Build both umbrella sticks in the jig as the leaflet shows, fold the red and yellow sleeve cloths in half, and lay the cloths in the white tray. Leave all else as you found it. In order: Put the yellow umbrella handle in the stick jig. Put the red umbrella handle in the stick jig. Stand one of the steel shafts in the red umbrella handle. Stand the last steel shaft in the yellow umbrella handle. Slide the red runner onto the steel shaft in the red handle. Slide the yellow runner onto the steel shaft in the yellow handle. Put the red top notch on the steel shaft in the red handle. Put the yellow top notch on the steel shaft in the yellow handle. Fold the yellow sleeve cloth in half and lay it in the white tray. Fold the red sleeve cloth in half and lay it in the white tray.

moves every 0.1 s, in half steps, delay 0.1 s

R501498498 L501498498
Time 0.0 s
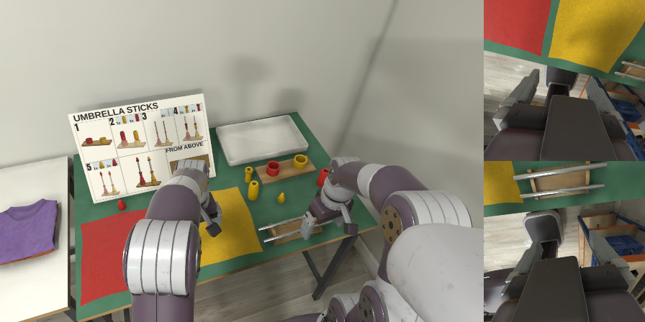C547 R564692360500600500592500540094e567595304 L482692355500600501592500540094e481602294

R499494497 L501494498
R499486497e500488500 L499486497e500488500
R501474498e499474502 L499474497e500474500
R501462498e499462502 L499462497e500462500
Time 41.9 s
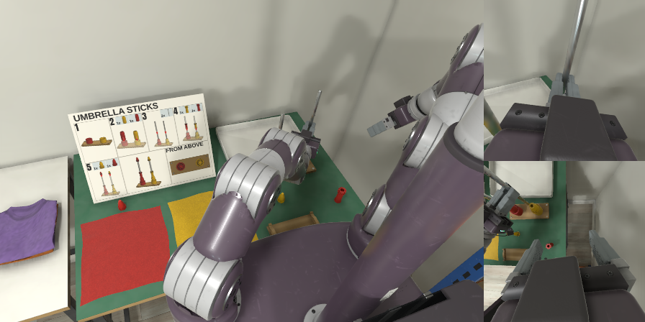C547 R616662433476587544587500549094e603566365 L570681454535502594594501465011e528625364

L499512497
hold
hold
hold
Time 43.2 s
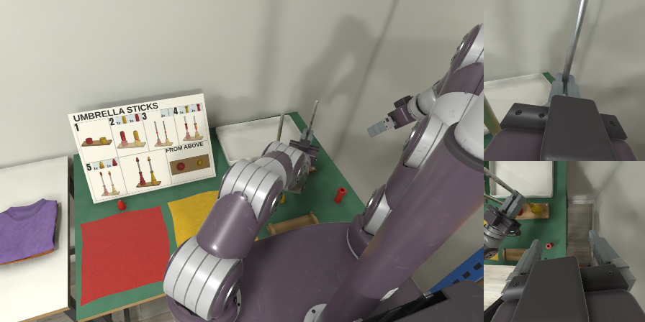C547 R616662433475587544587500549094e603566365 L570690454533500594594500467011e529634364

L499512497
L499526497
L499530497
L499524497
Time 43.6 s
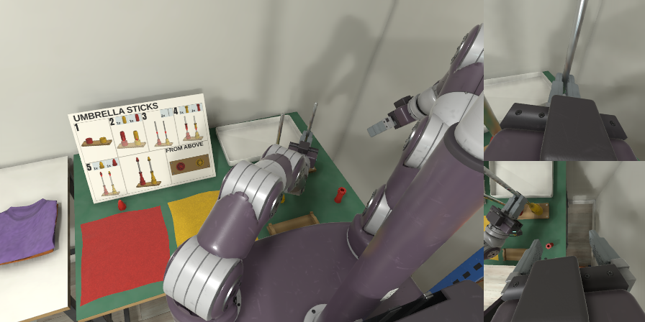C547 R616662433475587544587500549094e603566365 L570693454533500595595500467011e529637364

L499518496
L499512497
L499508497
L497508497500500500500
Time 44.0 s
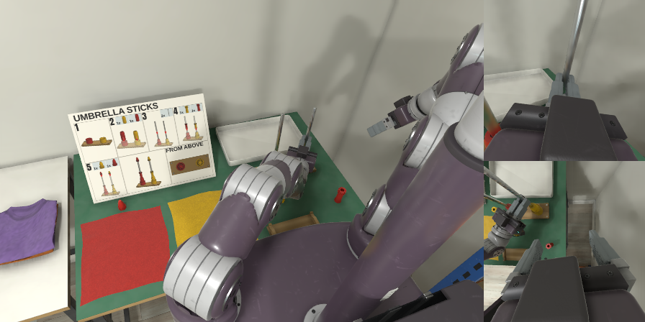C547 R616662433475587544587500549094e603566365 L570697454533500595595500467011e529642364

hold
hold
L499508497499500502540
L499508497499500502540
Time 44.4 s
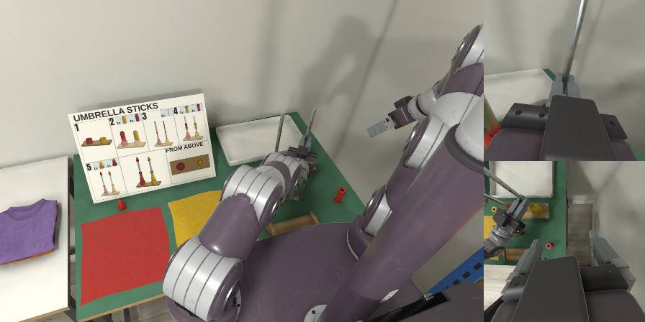C547 R616662433475586544587500549094e603566365 L570697454533499595595500467011e529642364

L499508497498500499540
L498496499501500498516
hold
hold
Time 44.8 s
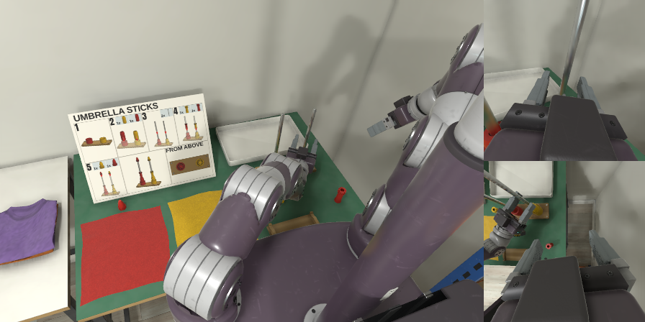C547 R616662433475587544587500549094e603566365 L570698454533500595595500467056e529643364

L497496495499500502500
L495490484493504502500
L493482470486508504500
L499486460483516507500
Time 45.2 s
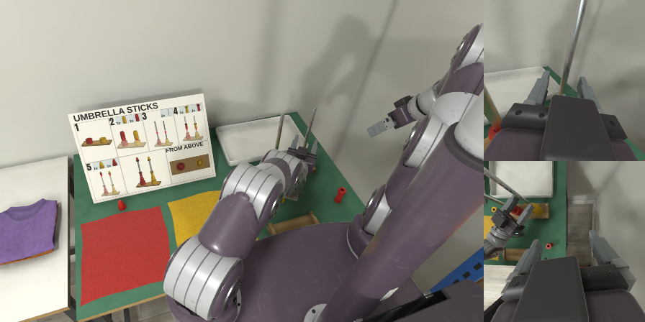C547 R616662433475587544587500549094e603566365 L569697452535503594594500465056e529640364

L507496454480522508500
L522510446478522510500
L535518440475520513500
L543524434472518516500
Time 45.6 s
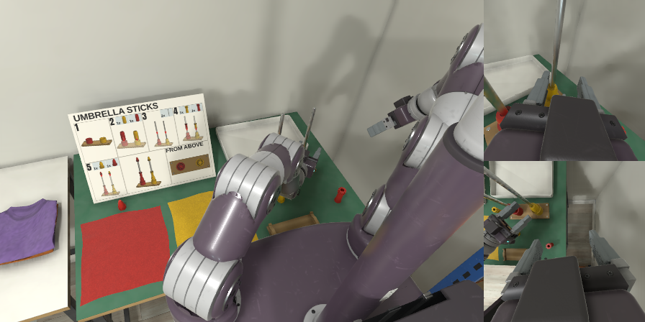C547 R616662433475587544587500549094e603566365 L572698441547520586588500452056e527627363

L546526431471516518500
L547526429470514520500
L544526430470514520500
L545526428470516520500
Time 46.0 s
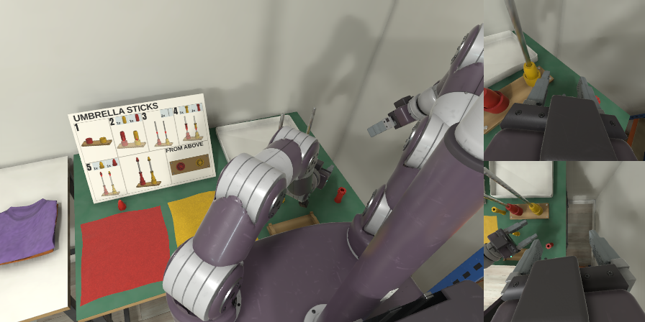C547 R616662433475587544587500549094e603566365 L581704427551544574582500443056e532618358

L543526428472516520500
L543526434474514521500
L542528442477514520500
L534528467483510513500
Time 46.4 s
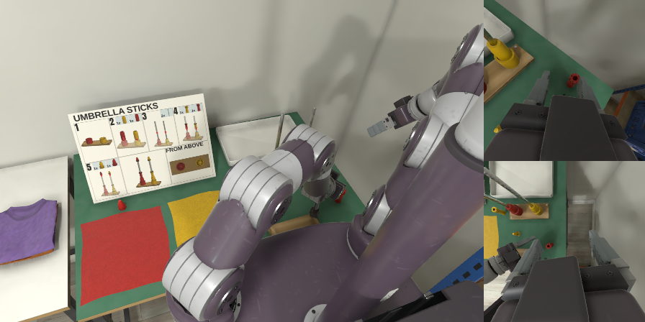C547 R616662433475587544587500549094e603566365 L591710413550564559576500435056e537613354

L523524493
L511514504497502501500
L504502501
hold
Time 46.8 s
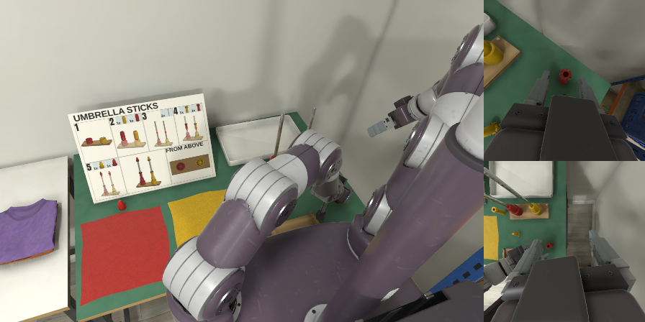C547 R616662433475587544587500549094e603566365 L595714412549569553574500432056e541616353

hold
hold
L507510504
L514522509
L517526512500502500500
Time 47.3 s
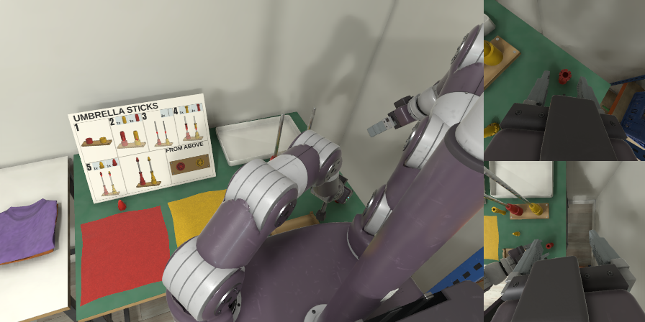C547 R616662433475587544587500549094e603566365 L596715412549569553574500432056e541617354

L516522514
L513520513
L510514509
L504508506
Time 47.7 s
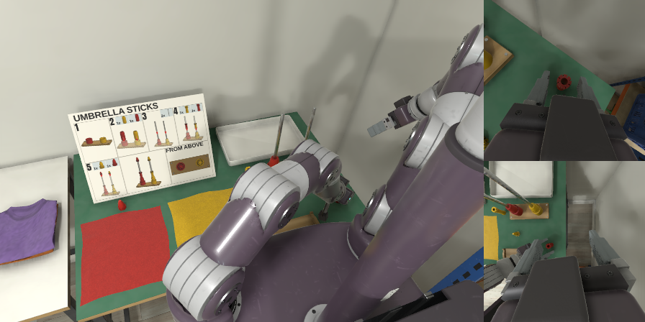C547 R616662433475587544587500549094e603566365 L600721415549569552573500432056e542625355

hold
hold
hold
L499498497500500500460
L499498497500500500460
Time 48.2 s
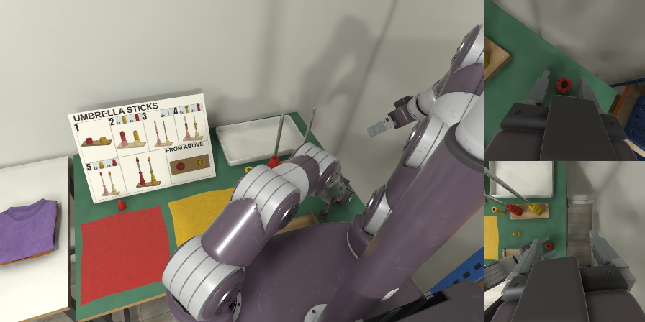C547 R616662433475587544587500549094e603566365 L601722416549569553573500432056e543627355

L499498497500500500460
hold
L499496497500500500460
L499496497500500500490
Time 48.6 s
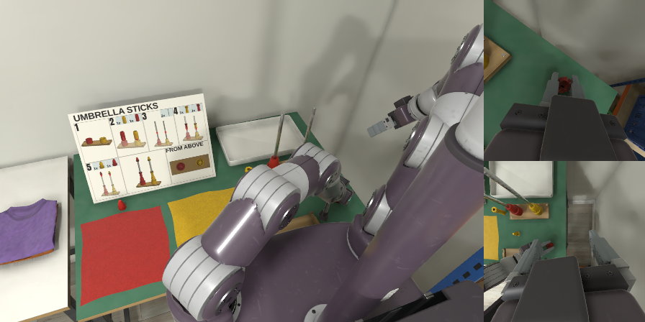C547 R616662433475587544587500549094e603566365 L601722416549570552573500432024e543627355

L499494497500500500490
L498474499500500500490
L495452503
L483438507502496501500
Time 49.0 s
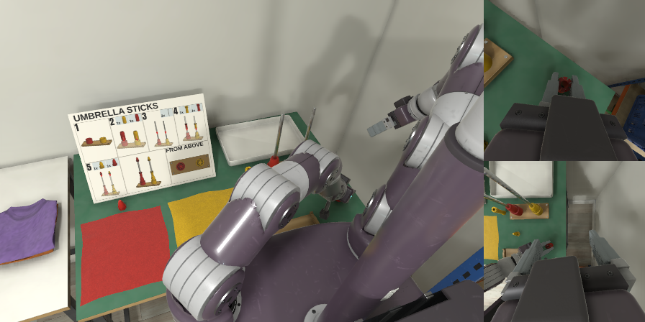C547 R616662433475587544587500549094e603566365 L600718416549570552573500432024e542625355

L470432513502494501500
L455426521500490500500
L443422527500488500500
L437420532500488500500
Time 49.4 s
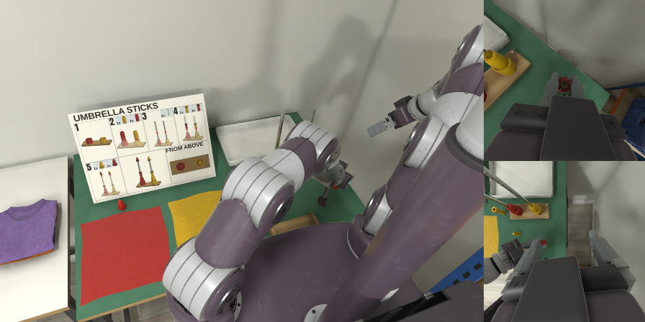C547 R616662433475587544587500549094e603566365 L593704420546569556577500436024e538612355

L437422532500488500500
L435420531500486500500
L435420531499486502500
L435420531499486502500
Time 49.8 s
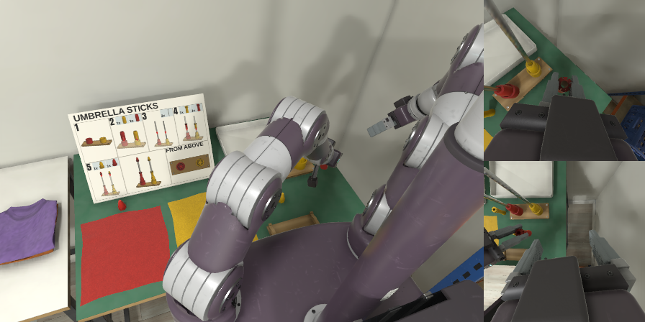C547 R616662433475587544587500549094e603566365 L580687427541569560582500443024e530598354

L435420531500486500500
L433420531500486500500
L433420531500486500500
L432420533500486500500
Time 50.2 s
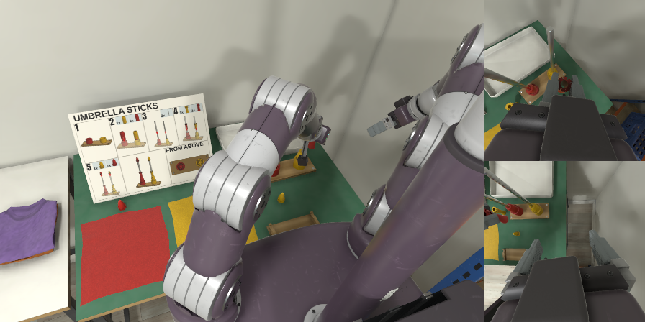C547 R616662433475587544587500549094e603566365 L567670434535569563588500452024e521586352

L431420532499486502500e461466485
Re501498503 L431420532499486502500e463476484
L431420532500486500500
L438428530500488500500
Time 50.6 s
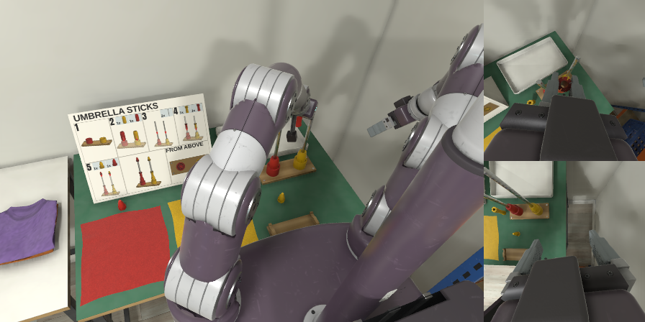C547 R616662433475587544587500549094e603566365 L553653441529569566592500460024e513579348

L446444524500490500500
L463478515500492500500
L484508505
L493514502502498501500
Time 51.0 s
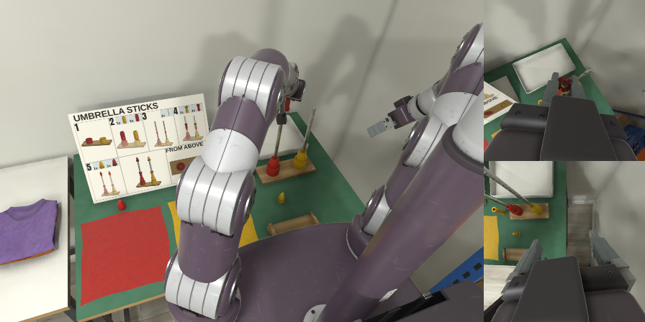C547 R616662433475587544587500549094e603566365 L544646445525570568594500466024e508575347

hold
hold
hold
hold
L497508497
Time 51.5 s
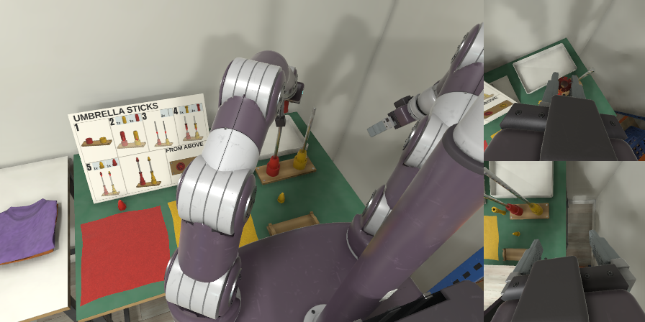C547 R616662433475587544587500549094e603566365 L544647446524569568594500467024e508576348

L495518496
L495522496
L497520497
L499510497
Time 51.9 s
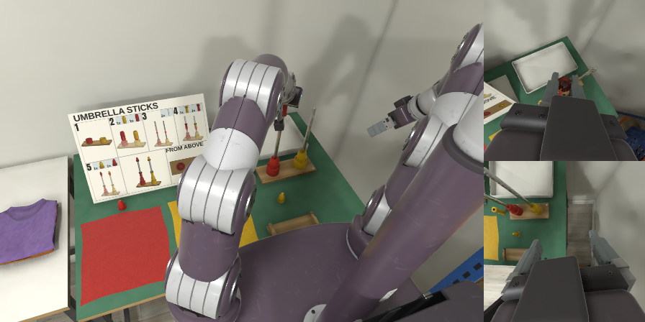C547 R616662433475587544587500549094e603566365 L543651445524569568594500467024e508577349

hold
hold
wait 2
L497528497
L499558497
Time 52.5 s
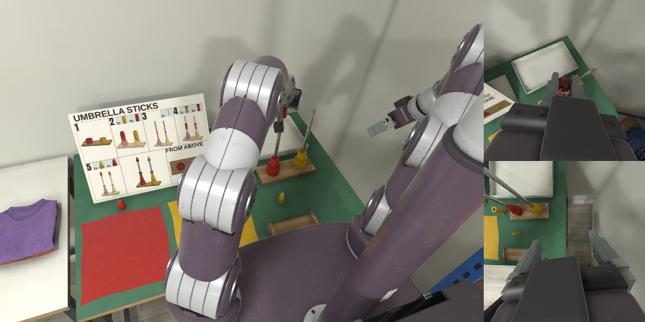C547 R616662433475587544587500549094e603566365 L543652445524569568594500467024e509578349

L499580497
Re502502501 L499590497e513540536
L497598497
L497600497
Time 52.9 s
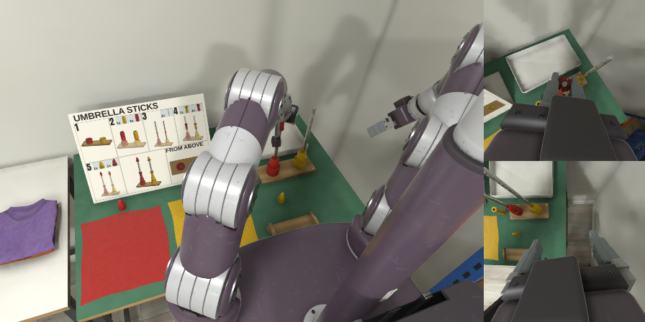C547 R616662433475587544587500549094e603566365 L543668446524569568594500467024e511585355

L497598495
L497594495
L499578497
L499562497
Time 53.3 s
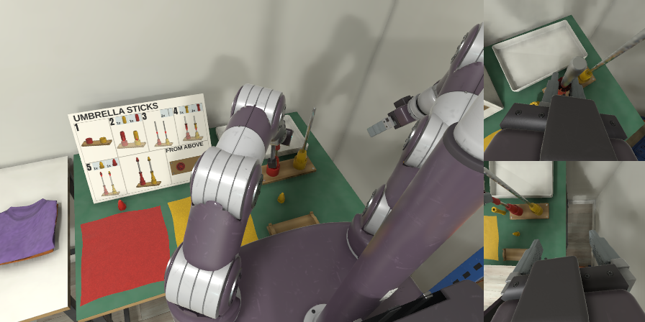C547 R616662433476587544587500549094e603566365 L543690446524569568594500467024e513598362

L497542495
L499524496
L499512496
L499502497
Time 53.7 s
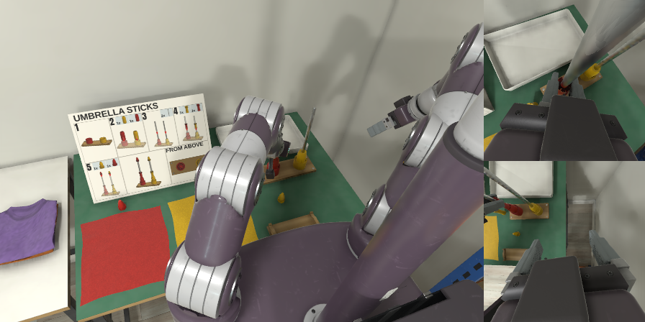C547 R616662433475587544587500549094e603566365 L543700445524569568594500467024e514606365

hold
hold
L499502497498498499532
hold
